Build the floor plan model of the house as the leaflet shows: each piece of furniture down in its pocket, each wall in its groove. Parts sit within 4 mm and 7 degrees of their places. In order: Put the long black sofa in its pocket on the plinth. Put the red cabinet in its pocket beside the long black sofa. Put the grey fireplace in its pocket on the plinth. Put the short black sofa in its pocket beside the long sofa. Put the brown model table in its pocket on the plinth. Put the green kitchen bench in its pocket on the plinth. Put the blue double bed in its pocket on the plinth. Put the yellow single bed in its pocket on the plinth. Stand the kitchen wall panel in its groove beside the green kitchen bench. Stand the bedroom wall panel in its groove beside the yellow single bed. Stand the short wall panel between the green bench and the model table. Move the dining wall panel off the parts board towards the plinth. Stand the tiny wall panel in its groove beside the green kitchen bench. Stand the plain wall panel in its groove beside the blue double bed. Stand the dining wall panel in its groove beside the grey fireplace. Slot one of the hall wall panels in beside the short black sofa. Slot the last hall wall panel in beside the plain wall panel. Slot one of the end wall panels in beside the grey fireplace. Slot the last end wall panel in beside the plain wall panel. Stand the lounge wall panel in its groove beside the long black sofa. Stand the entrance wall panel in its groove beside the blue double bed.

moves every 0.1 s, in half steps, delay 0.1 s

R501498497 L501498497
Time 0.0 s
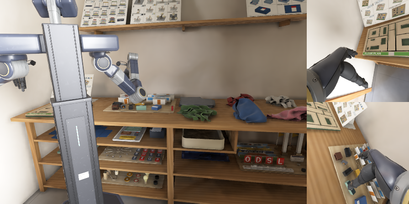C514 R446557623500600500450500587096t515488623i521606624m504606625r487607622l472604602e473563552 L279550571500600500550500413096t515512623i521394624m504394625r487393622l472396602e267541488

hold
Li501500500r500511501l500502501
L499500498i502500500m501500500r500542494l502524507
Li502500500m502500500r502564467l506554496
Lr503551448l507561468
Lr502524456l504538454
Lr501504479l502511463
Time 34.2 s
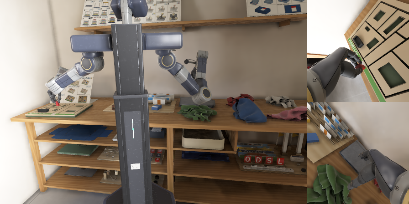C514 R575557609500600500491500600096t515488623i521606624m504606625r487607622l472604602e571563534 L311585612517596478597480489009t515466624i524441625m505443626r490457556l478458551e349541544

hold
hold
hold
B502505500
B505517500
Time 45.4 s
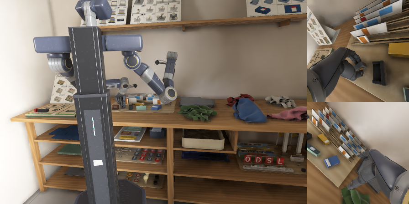C514 R526557619500600500492500600096t515488623i521606624m504606625r487607622l472604602e520563544 L433604639500600500551500414025t515474624i524433625m506433625r490460566l478461560e370555596

Lt500496500i500504500m500505500
Lt500496500i500504500m501505500
Lt500496500i500504500m501505500
Lt499499500i500504500m500503500
Lt499501500i500505500m500500499
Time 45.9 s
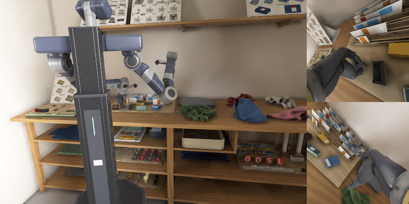C514 R526557619500600500492500600096t515488623i521606624m504606625r487607622l472604602e520563544 L433604639500600500551500414016t516470625i524438625m507439626r490460566l478461560e370555596

Lt500494498i500501499m499504498
Lt501485496i499504498m500507497r500500498l501499498
Lt503477492i498507497m499510496r500500497
Li498509497m499511495l501499497
Lr500500497
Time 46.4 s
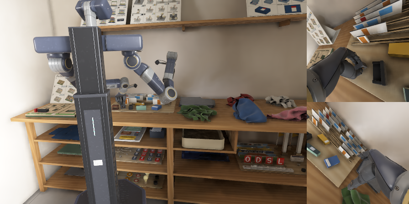C514 R526557619500600500492500600096t515488623i521606624m504606625r487607622l472604602e520563544 L433604639500600500551500414013t516468624i523439625m506440625r490460564l479460558e370555596

Li499510497r500500497l500500498
Lt501480493r500500497l500500498
Lr500500497l500500498
L497496499
L497484499r500499497l500499498
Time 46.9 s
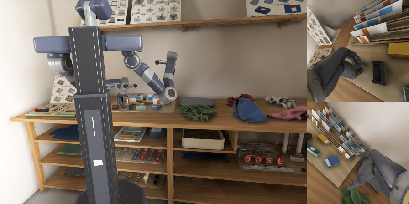C514 R526557619500600500492500600096t515488623i521606624m504606625r487607622l472604602e520563544 L433604639500600500551500414012t515467624i524439625m506440625r490460560l479460554e370555596

L499466498
L499438498
L493418499r499499498l500499498
L468420508497508499500e471472522
L440434518496518500500
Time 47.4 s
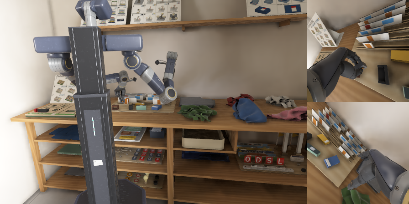C514 R526557619500600500492500600096t515488623i521606624m504606625r487607622l472604602e520563544 L432589639500600500550500413012t515467624i524439625m506440625r490459557l478459552e370552598

L414458525496518502500r500498499
L401482527496516502500
L400496528496518502500e407504482
L397498527495520503500e407500474
L396498526495520503500e412502467
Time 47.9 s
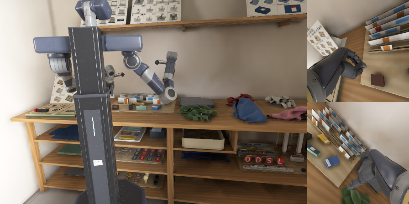C514 R526557619500600500492500600096t515488623i521606624m504606625r487607622l472604602e520563544 L407582647499600496534497406012t515467624i524439625m506440625r490457555l478458551e348550598

L397500523496518500500e418502460
L396500521496518502500e422500455
L395498519496520502500e428496454
L394498518496520502500e434496451
L395498515496520502500e440494450
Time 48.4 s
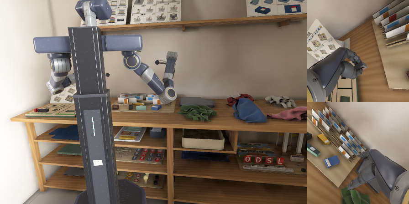C514 R526557619500600500492500600096t515488623i521606624m504606625r487607622l472604602e520563544 L378582654496600492515493401012t515467624i524439625m506440625r490457555l478458551e325550587

L395500511497520504500e447492451
L393500507497520504500e451492451
L393500503496520502500e457490453
L394498500496520502500e462488454
L394498497497518504500e469490458
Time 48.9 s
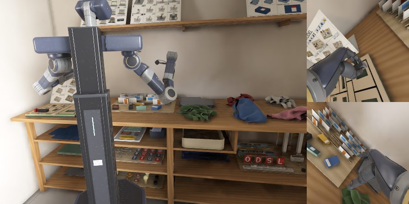C514 R526557619500600500492500600096t515488623i521606624m504606625r487607622l472604602e520563544 L348582656492599490496489401012t515467624i524439625m506440625r490457555l478458551e311548573

L394500493497512504500i498511496m500511496e473490462
L394498488497506504500e475488466
L395498485497502504500e479488468
L397500485497500504500e481486472
L395500481497500504500
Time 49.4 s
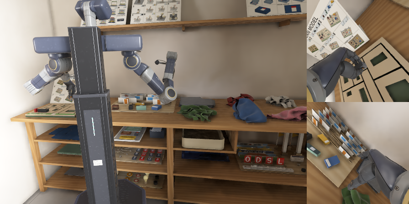C514 R526557619500600500492500600096t515488623i521606624m504606625r487607622l472604602e520563544 L316582654488598487489486402012t515467624i524440625m506440626r490457555l478458551e302544560

L396498478497500504500
L397498477497500504500
L398498475497500504500
L398500475497500504500e486480487
L405504474497500504500e488480490
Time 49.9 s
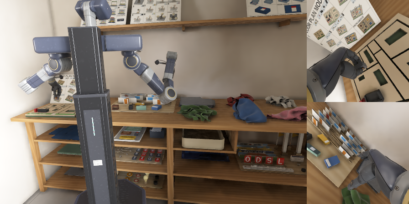C514 R526557619500600500492500600096t515488623i521606624m504606625r487607622l472604602e520563544 L289582648485598485489483402012t515467624i524440625m506440626r490457555l478458551e299542555

L414508475497500504500e493486495
L441514483
L468516490499500503500
L486510496
hold
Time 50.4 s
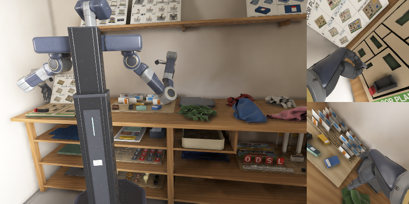C514 R525557619500600500492500600096t515488623i521606624m504606625r487607622l472604602e520563544 L272586644483597483489481402012t515467624i524440625m506440626r490457555l478458551e297539554

L501498497
Lt500481493
hold
hold
L504512500503504501500
L505526502505508502500
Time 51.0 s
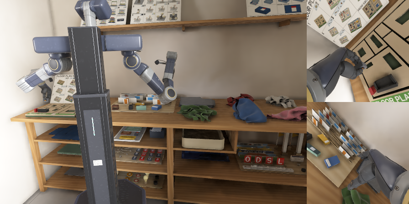C514 R526557619500600500492500600096t515488623i521606624m504606625r487607622l472604602e520563544 L272585644483597483489481402012t515468624i524440625m506440626r490457555l478458551e297539554

L503540501504506503500
L499546498
L501544497
L502536499
L502524499
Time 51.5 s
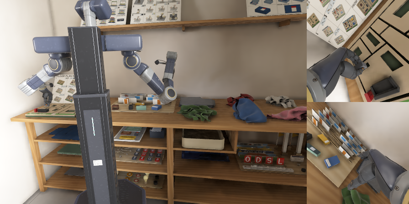C514 R526557619500600500492500600096t515488623i521606624m504606625r487607622l472604602e520563544 L272596644481597486486483402012t515468624i524440625m506440626r490457555l478458551e300545553

L502512499
hold
L504502500
L509500504
L510498506502500499500t502480493m500511494
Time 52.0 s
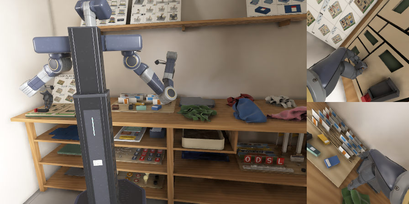C514 R526557619500600500492500600096t515488623i521606624m504606625r487607622l472604602e520563544 L273600645481597486486483402012t514468624i523440625m506440626r490457555l478458551e301547554

L505500502506500494500
L503500496510502490500
L499502494511502487500e501506488
L497502495513502486500
L495504491516500483500
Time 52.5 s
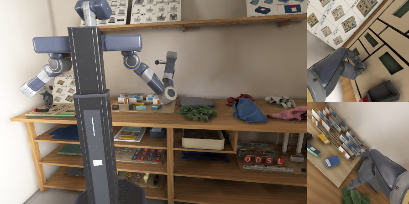C514 R525557619500600500492500600096t515488623i521606624m504606625r487607622l472604602e520563544 L273600645487599492484490402012t514468624i523441625m507441625r490457555l478458551e301548552

L493508490517500482500
L494510492511502487500t504480493m498510496
L496508493
hold
hold
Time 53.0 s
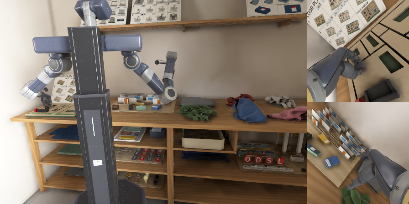C514 R525557619500600500492500600096t515488623i521606624m504606625r487607622l472604602e520563544 L272602644498600503483503402012t515468624i523440625m506441625r490457555l478458551e303551550

hold
hold
Lt501490497i499505498m500505498
Lt499500500i500501500m500501500
Lt500502500i500499500m500499500
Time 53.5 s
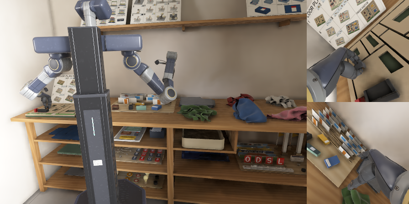C514 R526557619500600500492500600096t515488623i521606624m504606625r487607622l472604602e520563544 L272602644498600503483503402013t515468624i523440625m506441625r490457555l478458551e303551550

Lt500503500i500497500m500497500
Lt500503500i500497500m500496500
hold
Lt500501500
Li500499500m500498500r500501502l500501501
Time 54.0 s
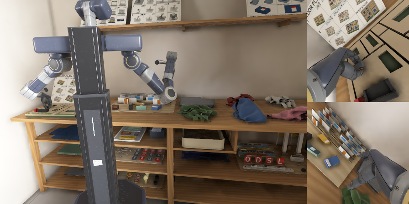C514 R526557619500600500492500600096t515488623i521606624m504606625r487607622l472604602e520563544 L272603644498600503483502402021t514472624i523436625m506436626r490457555l478458551e303551550

L500490500i500498500r500502506l501502505
L500476500r500502505l500501504
L502452499t501508500i500491500m500492499r500501507l500501503
L505426497500498500500t501516500i500483500m500484499r500501505l501502503
L527422495t500523500i500477500m500477500r500501504e484480483
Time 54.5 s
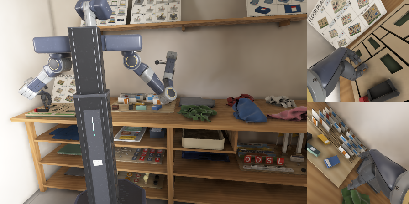C514 R525557619500600500492500600096t515488623i521606624m504606625r487607622l472604602e520563544 L272595644498600503483503401030t515476624i523430625m506431625r490459563l478460555e302550549

L563440496500498500500t500519500i500482500m500481500r500500502l501501502e493496474
L590464495t500511500r500500501l500500501e504514473
L603484493499498498500e513524477
L605496494499498498500l500499501e517526484
L606500496499498498500e518526491
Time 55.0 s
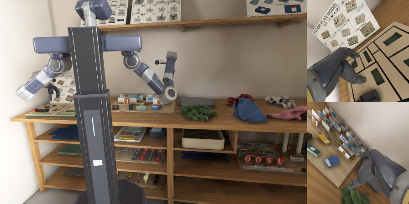C514 R526557619500600500492500600096t515488623i521606624m504606625r487607622l472604602e520563544 L293584643498600503485502401073t515498624i524409625m506409625r490460566l479462558e302550543

L605500494499496498500l500499501e518524495
L605498494e519522501
L605498494500498500500e518522509
L606500496500498500500e517520516
L606500496499496498500
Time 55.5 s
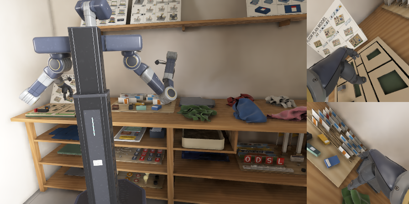C514 R526557619500600500492500600096t515488623i521606624m504606625r487607622l472604602e520563544 L326584641498600503488502401074t515498624i524409625m506408625r490460566l479461559e308559542

L605500494
L604500495499498498500
L604500495500498500500e519512540
L605498494500498500500e520508546
L605500494499496498500e526508554
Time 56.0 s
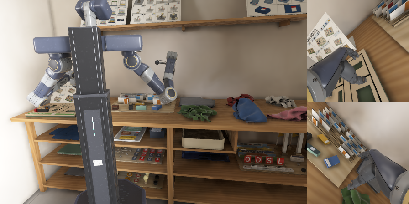C514 R526557619500600500492500600096t515488623i521606624m504606625r487607622l472604602e520563544 L356584640499600502491502400074t515498624i524409625m506408625r490460566l479461559e314563552

L604500495
L605500494500498500500
L605500494500498500500
L604498495499498498500e544496570
L603498493499496498500e549490571
